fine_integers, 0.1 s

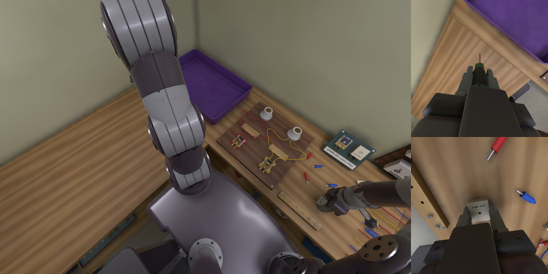R 406 -235 -2, 0 0 -100, 100 -2 0, 41. L 202 583 267, 9 28 -96, 43 -88 -21, 31. Base. Camera -13 48 749, 34 34 -88, 71 -70 0
40558,-23529,-171,22449,21897,6,4126,20231,58343,26705,-28141,-6144,-2214,3080,0,0,0

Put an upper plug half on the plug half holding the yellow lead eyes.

40540,-23540,-224,22451,21897,58,3453,20245,58320,26739,-28138,-6143,-2216,2064,-2,6,1
